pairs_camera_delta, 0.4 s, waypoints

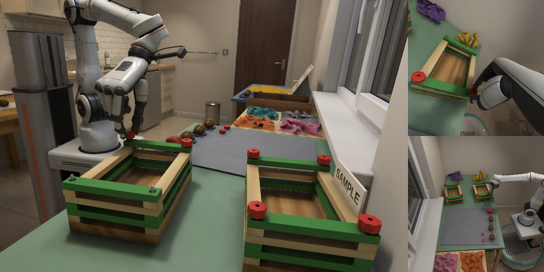R -202 -16 680, -4 95 32, -45 27 -85, 9, tips 22 46 176, 22 89 178, 9 64 89, -14 61 80, -31 59 72. Base. Camera 347, 4 -95 -32

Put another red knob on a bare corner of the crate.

position x=+1 y=+2 z=+1 rotation rx=-0.1 ry=+0.0 rz=+0.0 grip=-9 thumb thumb_x=+1 thumb_y=+10 thumb_z=-2 index index_x=+2 index_y=-9 index_z=-2 middle middle_x=+0 middle_y=+0 middle_z=+1 ring ring_x=+0 ring_y=+0 ring_z=+1 little little_x=+1 little_y=+0 little_z=+0 | base forward=+0 left=+0 turn_left=+0.0
